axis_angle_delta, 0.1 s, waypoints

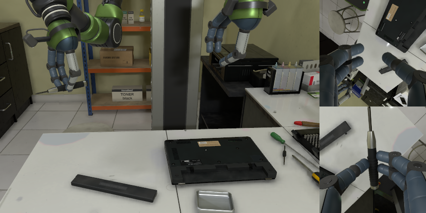R 655 -364 219, 2 -4 -100, -73 -69 1, 10, tips 0 -14 144, 12 13 146, -12 14 146. L 711 -1 306, -42 -24 -87, 83 28 -48, 28, tips 0 24 145, 12 -22 147, -12 -22 147. Camera 1342 -178 455, -91 6 -40, 7 100 1

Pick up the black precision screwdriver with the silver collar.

right position: 2.3 -0.1 -1.0; rotation: -0.68 -0.37 0.63 19.0; gripper: 0.0; thumb: 0.0 1.2 -0.5; index: 0.0 -0.9 -0.3; middle: 0.0 -1.2 -0.5
left position: 0.0 0.0 0.0; rotation: -0.23 -0.25 0.94 0.4; gripper: 2.9; thumb: 0.0 0.0 0.0; index: 0.0 -0.1 0.0; middle: 0.0 -0.1 0.0
